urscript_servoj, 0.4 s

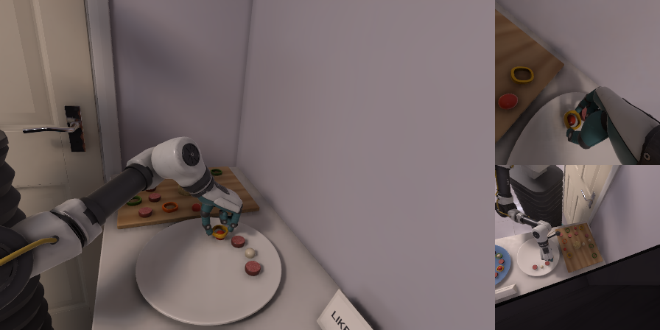R joints -7 27 109 1 -74 48, 402 -412 33, 0 0 -100, 79 -61 0, 23, tips 15 20 124, 15 71 125, 7 44 66, -10 42 59, -22 40 53. Torso joints 438. Base. Camera -52 -700 432, 82 43 -39, 50 -86 11
servoj([-0.1173, 0.4781, 1.8999, 0.0090, -1.2928, 0.8316])
rq_move(194)
set_thumb([0.015, 0.020, 0.124])
set_index([0.015, 0.071, 0.125])
set_middle([0.007, 0.044, 0.066])
set_ring([-0.010, 0.042, 0.059])
set_little([-0.022, 0.040, 0.053])
set_torso([0.438])
set_base([0.000, 0.000, 0.0000])

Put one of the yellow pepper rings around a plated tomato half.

servoj([-0.1160, 0.4611, 1.8690, -0.0065, -1.2639, 0.8262])
rq_move(188)
set_thumb([0.015, 0.018, 0.124])
set_index([0.015, 0.074, 0.125])
set_middle([0.007, 0.045, 0.066])
set_little([-0.021, 0.040, 0.053])
set_base([0.000, 0.000, -0.0004])
